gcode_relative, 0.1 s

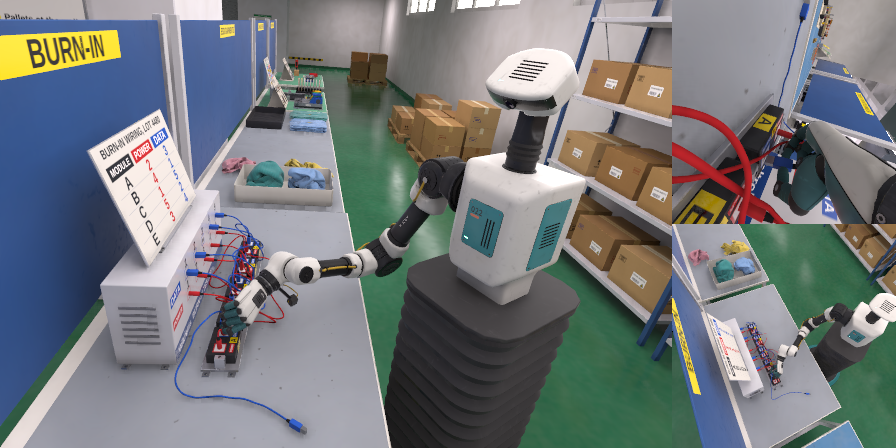R 552 -341 917, 80 -38 -46, 42 91 -1, 3, tips 16 33 107, 19 58 109, 6 45 62, -10 43 55, -22 42 50. Base. Camera 782 466 1619, -51 -73 -44, -84 54 8

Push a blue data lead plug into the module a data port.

G91 G1 X0.3 Y0.4 Z0.7 A0.0 B0.0 C0.0 S0.0
M100 (thumb) -0.8 -5.0 3.1
M100 (index) -1.0 4.9 3.0
